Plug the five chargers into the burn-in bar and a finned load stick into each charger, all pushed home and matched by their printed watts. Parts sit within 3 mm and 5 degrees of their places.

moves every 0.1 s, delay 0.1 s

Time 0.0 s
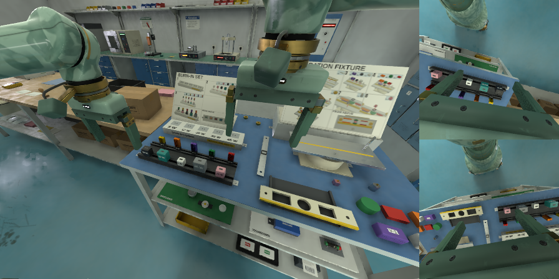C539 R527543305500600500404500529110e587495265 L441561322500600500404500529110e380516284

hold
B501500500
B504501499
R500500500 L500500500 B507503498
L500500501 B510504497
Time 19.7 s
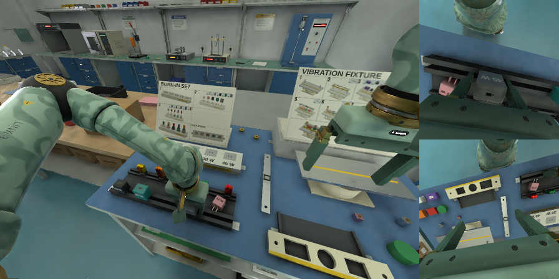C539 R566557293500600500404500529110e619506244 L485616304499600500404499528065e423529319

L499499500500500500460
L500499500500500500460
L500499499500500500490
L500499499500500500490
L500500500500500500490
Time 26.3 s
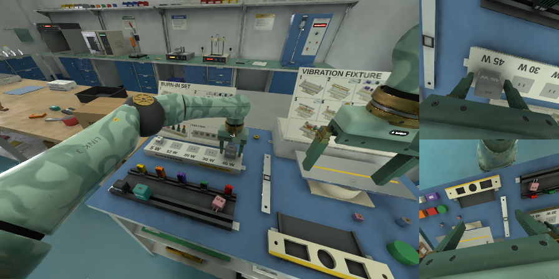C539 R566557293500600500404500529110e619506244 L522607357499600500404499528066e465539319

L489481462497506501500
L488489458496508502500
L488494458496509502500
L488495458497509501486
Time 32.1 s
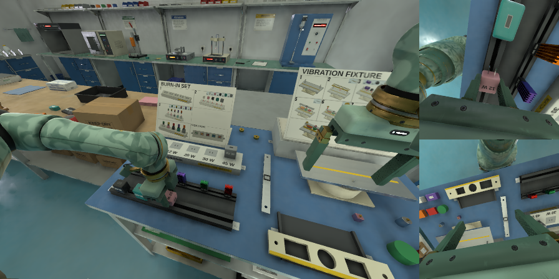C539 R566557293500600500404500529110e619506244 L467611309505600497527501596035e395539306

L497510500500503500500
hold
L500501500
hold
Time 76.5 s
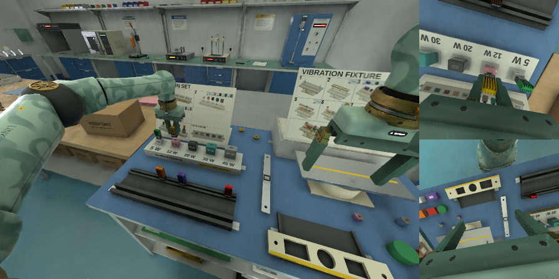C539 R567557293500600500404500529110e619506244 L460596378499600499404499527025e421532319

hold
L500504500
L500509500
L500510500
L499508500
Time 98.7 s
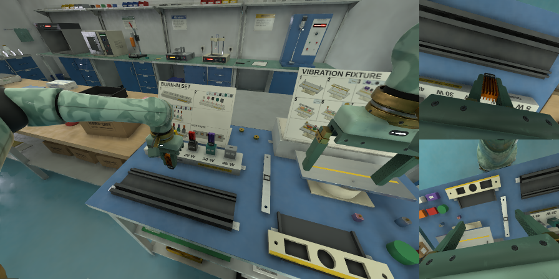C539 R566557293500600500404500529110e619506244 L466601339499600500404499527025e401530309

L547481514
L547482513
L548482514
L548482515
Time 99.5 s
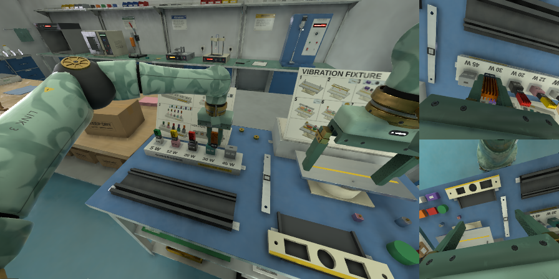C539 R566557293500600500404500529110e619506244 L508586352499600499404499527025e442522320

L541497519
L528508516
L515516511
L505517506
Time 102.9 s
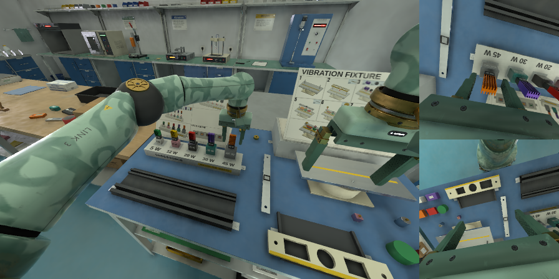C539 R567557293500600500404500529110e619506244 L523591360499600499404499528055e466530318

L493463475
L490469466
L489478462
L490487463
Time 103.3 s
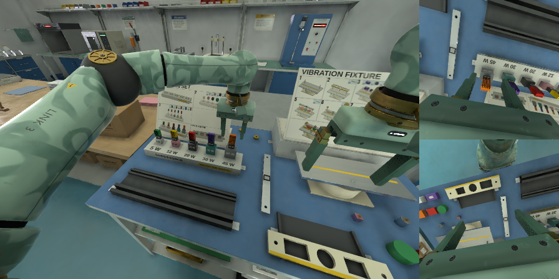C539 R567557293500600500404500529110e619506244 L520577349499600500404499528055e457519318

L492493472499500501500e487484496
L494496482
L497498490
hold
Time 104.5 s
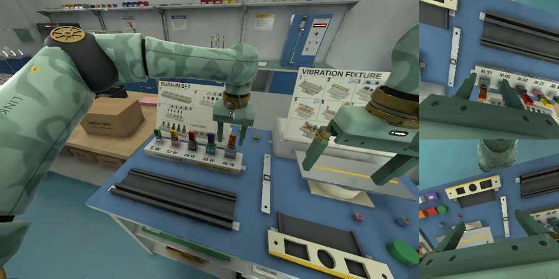C539 R566557293500600500404500529110e619506244 L517574338499600500404499528055e450512316

hold
hold
hold
hold
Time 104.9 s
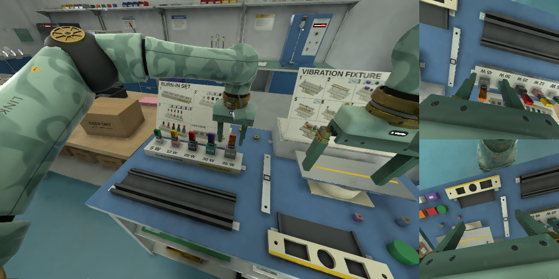C539 R566557293500600500404500529110e619506244 L517574338499600500404499528055e450512316

done
